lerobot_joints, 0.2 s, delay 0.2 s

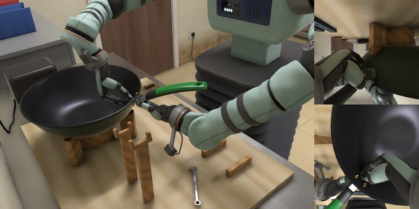R joints 74 38 -61 74 134 -103 132, 497 -48 1005, -51 72 -47, 30 -36 -88, 0, tips 11 38 103, 18 43 105, 4 44 105. L joints 78 40 -111 87 -103 -57 76, 486 -35 998, 52 -72 46, 51 69 51, 5, tips 15 -28 90, 15 -53 92, 5 -36 61. Torso joints 301. Base. Camera 831 484 1397, -52 -65 -56, -75 66 -7
{"right_j1.pos": 73.8, "right_j2.pos": 38.3, "right_j3.pos": -60.9, "right_j4.pos": 73.5, "right_j5.pos": 133.7, "right_j6.pos": -102.9, "right_j7.pos": 132.0, "right_grip.pos": 0, "right_thumb_x.pos": 10.9, "right_thumb_y.pos": 37.5, "right_thumb_z.pos": 103.3, "right_index_x.pos": 17.9, "right_index_y.pos": 43.3, "right_index_z.pos": 105.1, "right_middle_x.pos": 3.6, "right_middle_y.pos": 44.3, "right_middle_z.pos": 105.3, "left_j1.pos": 78.4, "left_j2.pos": 39.5, "left_j3.pos": -110.9, "left_j4.pos": 87.5, "left_j5.pos": -103.0, "left_j6.pos": -56.6, "left_j7.pos": 76.5, "left_grip.pos": 6, "left_thumb_x.pos": 15.0, "left_thumb_y.pos": -27.5, "left_thumb_z.pos": 89.8, "left_index_x.pos": 14.6, "left_index_y.pos": -53.4, "left_index_z.pos": 92.0, "left_middle_x.pos": 5.2, "left_middle_y.pos": -36.3, "left_middle_z.pos": 60.9, "t1.pos": 301.2, "forward.pos": 0.0, "left.pos": 0.0, "turn_left.pos": 0.0}

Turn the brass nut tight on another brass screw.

{"right_j1.pos": 73.7, "right_j2.pos": 38.1, "right_j3.pos": -61.0, "right_j4.pos": 73.8, "right_j5.pos": 133.4, "right_j6.pos": -102.6, "right_j7.pos": 132.2, "right_grip.pos": 0, "right_thumb_x.pos": 13.3, "right_thumb_y.pos": 41.3, "right_thumb_z.pos": 102.3, "right_index_x.pos": 17.3, "right_index_y.pos": 40.6, "right_index_z.pos": 104.1, "right_middle_x.pos": 3.7, "right_middle_y.pos": 42.6, "right_middle_z.pos": 104.5, "left_j1.pos": 73.8, "left_j2.pos": 33.3, "left_j3.pos": -108.3, "left_j4.pos": 71.4, "left_j5.pos": -106.2, "left_j6.pos": -82.9, "left_j7.pos": 131.8, "left_grip.pos": 8, "left_thumb_x.pos": 14.4, "left_thumb_y.pos": -25.7, "left_thumb_z.pos": 90.1, "left_index_x.pos": 14.6, "left_index_y.pos": -53.2, "left_index_z.pos": 91.9, "left_middle_x.pos": 5.2, "left_middle_y.pos": -36.2, "left_middle_z.pos": 61.4, "t1.pos": 301.1, "forward.pos": 0.0, "left.pos": 0.0, "turn_left.pos": 0.0}
